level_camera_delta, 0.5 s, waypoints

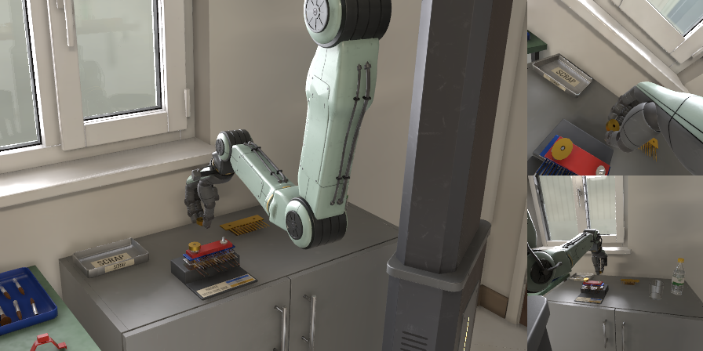R -144 727 1548, 0 100 0, -57 0 82, 21, tips 19 35 149, 30 75 149, 8 76 150, -13 51 68. Base. Camera 1653, 1 36 93, 100 -2 0

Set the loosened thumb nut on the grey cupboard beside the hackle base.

R453576535500500500486t501511497i499496499m500495498r500500500 B500500500
